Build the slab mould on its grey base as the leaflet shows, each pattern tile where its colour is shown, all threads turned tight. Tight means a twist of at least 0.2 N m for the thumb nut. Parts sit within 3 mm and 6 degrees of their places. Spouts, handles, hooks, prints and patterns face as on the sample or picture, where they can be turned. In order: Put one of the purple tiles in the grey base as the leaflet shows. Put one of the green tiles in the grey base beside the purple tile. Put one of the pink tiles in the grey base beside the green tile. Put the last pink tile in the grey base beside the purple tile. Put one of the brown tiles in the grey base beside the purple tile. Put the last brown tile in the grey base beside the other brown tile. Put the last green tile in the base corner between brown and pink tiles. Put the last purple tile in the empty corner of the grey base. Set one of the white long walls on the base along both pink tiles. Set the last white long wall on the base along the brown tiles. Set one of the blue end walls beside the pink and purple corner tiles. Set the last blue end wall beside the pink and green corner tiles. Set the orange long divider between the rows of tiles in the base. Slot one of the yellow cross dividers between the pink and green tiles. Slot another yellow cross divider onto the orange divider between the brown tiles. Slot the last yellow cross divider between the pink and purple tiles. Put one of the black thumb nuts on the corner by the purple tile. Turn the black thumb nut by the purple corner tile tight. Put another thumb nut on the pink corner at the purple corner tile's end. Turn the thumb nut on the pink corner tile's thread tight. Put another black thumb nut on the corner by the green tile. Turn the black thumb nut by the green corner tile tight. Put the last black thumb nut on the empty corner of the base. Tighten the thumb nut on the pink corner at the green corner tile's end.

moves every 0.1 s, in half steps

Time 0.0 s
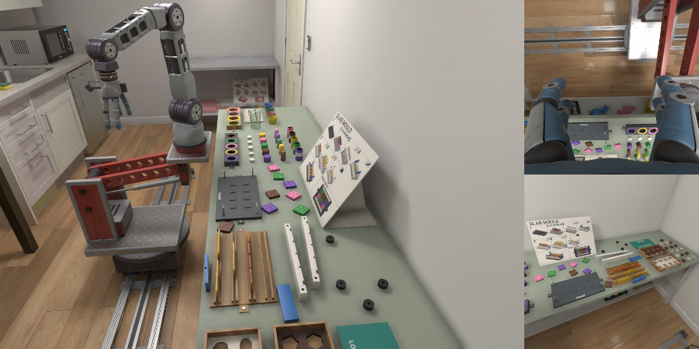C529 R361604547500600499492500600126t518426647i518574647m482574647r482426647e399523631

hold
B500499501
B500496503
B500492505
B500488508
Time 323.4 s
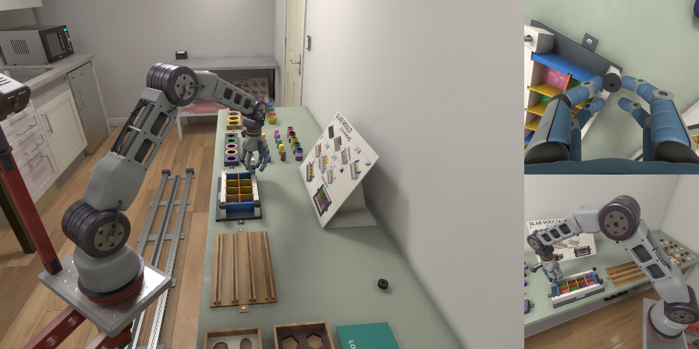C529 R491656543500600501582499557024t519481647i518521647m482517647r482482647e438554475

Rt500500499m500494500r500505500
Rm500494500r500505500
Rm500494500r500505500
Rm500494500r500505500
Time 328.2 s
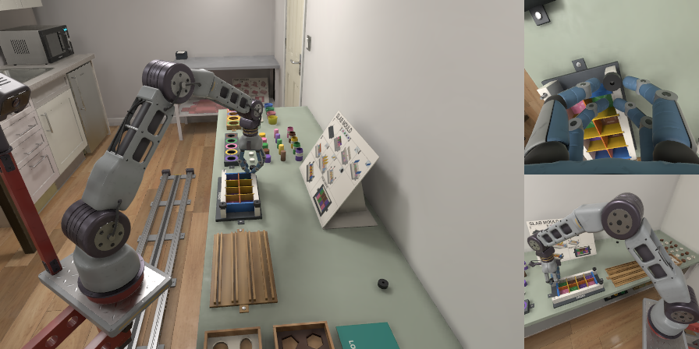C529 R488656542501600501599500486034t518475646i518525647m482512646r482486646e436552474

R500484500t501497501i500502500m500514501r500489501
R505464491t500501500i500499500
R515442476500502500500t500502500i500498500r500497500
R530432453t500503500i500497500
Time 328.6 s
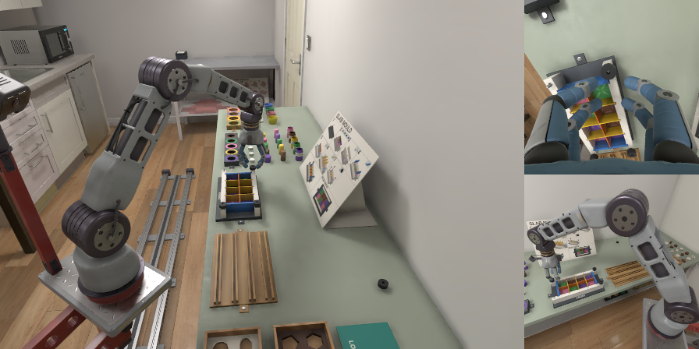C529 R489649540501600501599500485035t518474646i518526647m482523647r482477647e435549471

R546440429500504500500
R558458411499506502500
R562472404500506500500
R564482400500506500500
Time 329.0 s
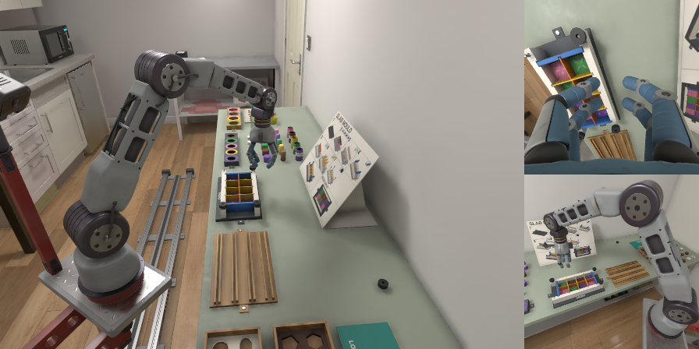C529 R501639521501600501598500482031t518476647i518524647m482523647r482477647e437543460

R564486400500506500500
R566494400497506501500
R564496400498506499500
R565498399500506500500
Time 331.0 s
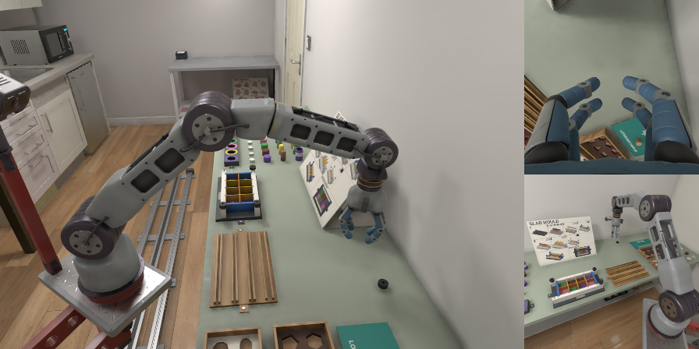C529 R567640418500600501592501462031t518476647i518524647m482523647r482477647e472559418

R561536406498506499500
R556554414
R549572424500504500500
R534578446
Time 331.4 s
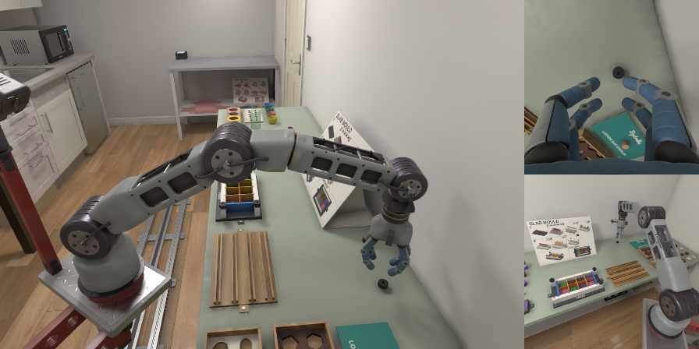C529 R577652402499600501591501459031t518476647i518524647m482523647r482477647e483574409

R518570471
R508548490
R503524499
R500506500
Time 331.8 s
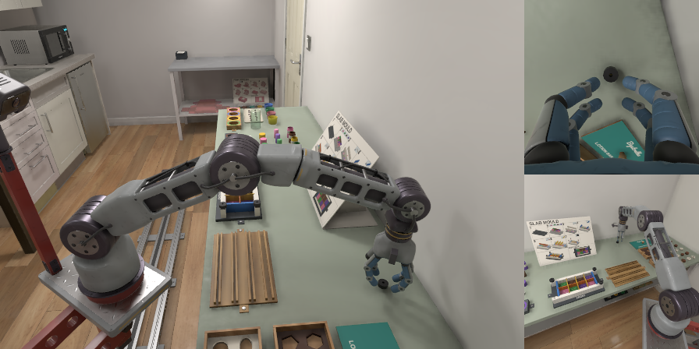C529 R579660399500600501591501459031t518476647i518524647m482523647r482477647e487580407

hold
hold
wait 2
R502502501
hold
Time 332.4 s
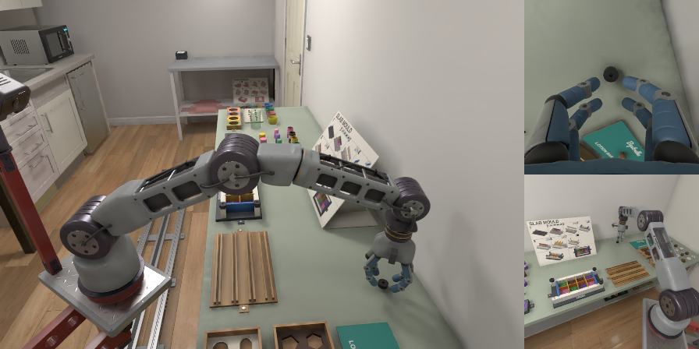C529 R579660399500600501591500459031t518476647i518524647m482523647r482477647e486580407

hold
hold
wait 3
R499510502
R496522503
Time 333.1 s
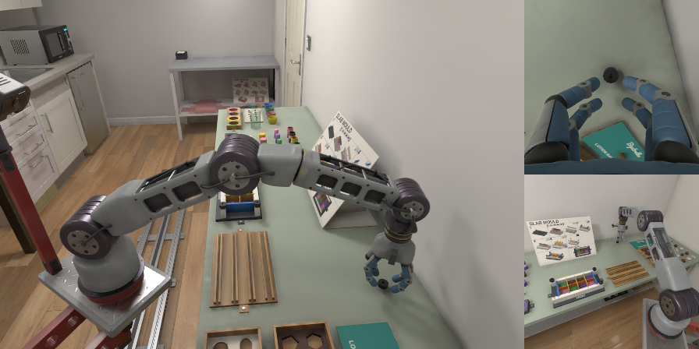C529 R579661400500600501591500459031t518476647i518524647m482523647r482477647e487580407

R496530503
R500532500501502498500
R500530500
R500526500500500500500
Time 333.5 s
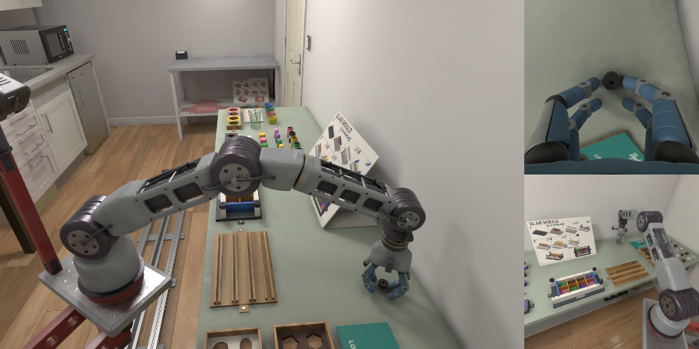C529 R578668400500600501591500458031t518476647i518524647m482523647r482477647e487581407

R500514500
hold
hold
R500502500
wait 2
R500500500t500502500i500498500m500498500r500502500
R500498500t500505500i500495500m500495500r500505500
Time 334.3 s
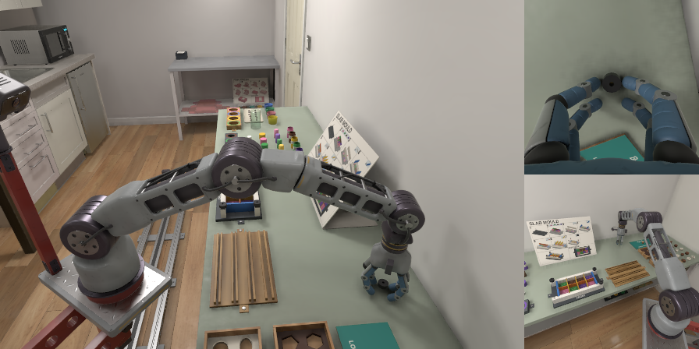C529 R578669400500600501591500458029t518478647i518523647m482522647r482478647e487582407

Ri500495500r500505500
Rt500505500i500495500m500495500r500505500
Rt500499500i500499500m500495500r500505500
Rt500505498i500491497m500494498r500507498
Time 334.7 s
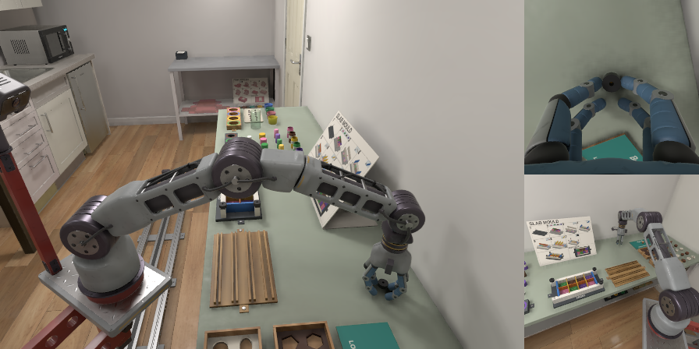C529 R578669400500600501591500458025t518480647i518521647m482516647r482484647e487582407

Rt500511496i500484494m500487495r500513495
Rt500515494i500479491m500484492r500516492
Ri500480492
R500496500t500515494i500479492m500491496r500508496
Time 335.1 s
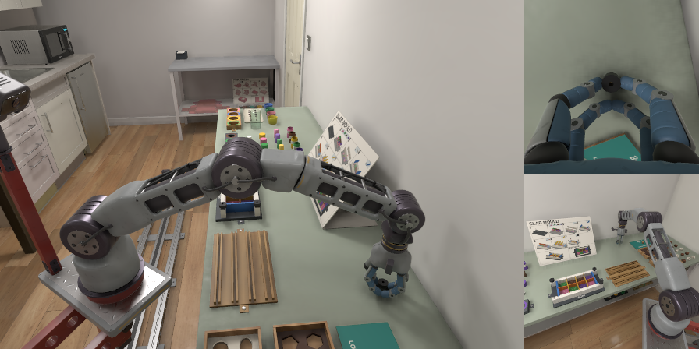C529 R578669400500600501591500458021t518482646i518519646m482506642r482494642e487582407

R499478502t500515495m500492497
R494452506500498500500
R484424521500490500500
R471410536500482500500
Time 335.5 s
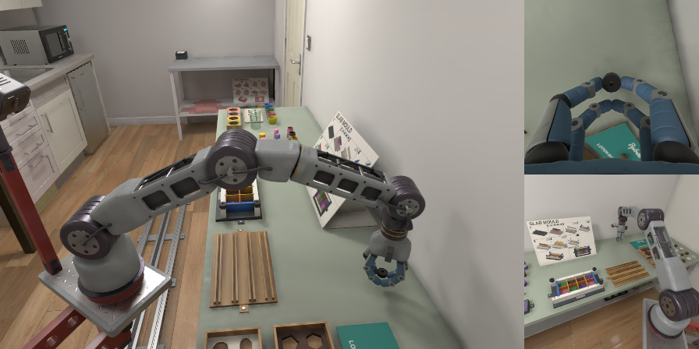C529 R576658402500600501593500462021t518482647i518519646m482506642r482494642e485577408

R455414557500474500500
R442430573500468500500
R433450584500462500500
R429464589500460500500
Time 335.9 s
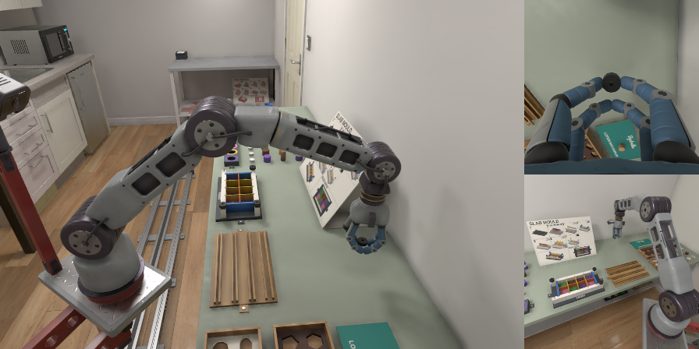C529 R566646415501600501598499481021t518482647i518519646m482506642r482494642e474561415

R428476590500460500500
R428484590500460500500
R428492590502458501500
R427496592501458503500
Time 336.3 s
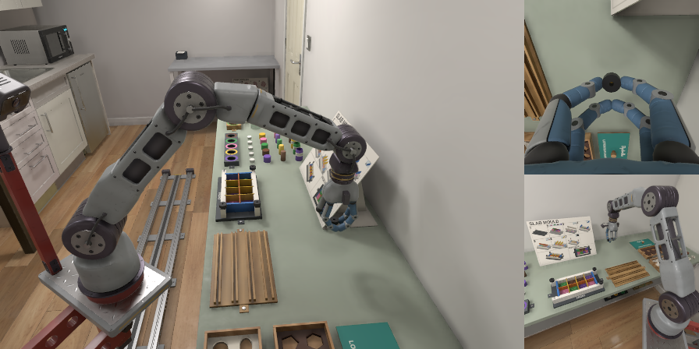C529 R550642436501600501599499514021t518482647i518519646m482506642r482494642e462549423

R428498593500458500500
R429500591500458500500
R428498590502460501500
R428500590501460503500
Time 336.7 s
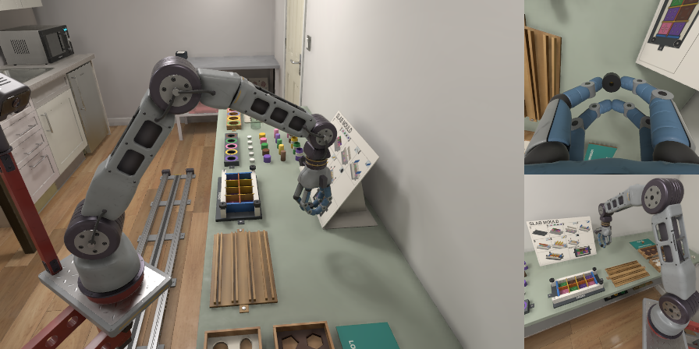C529 R535642455500600501591499541021t518482647i518519646m482506642r482494642e452543431

R428498590500458500500
R428500590500458500500
R427500592500458500500
R427502592502460501500
